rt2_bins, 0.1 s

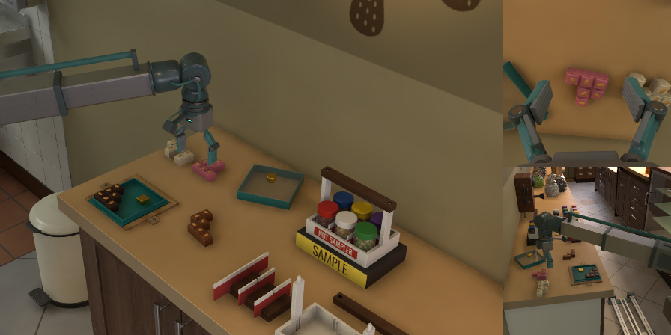R 503 676 74, 0 0 -100, -98 -18 0, 85. Base. Camera 1672 -303 1023, -59 60 -54, 70 71 2

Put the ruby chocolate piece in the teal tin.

0 128 130 124 128 128 126 28 128 128 128
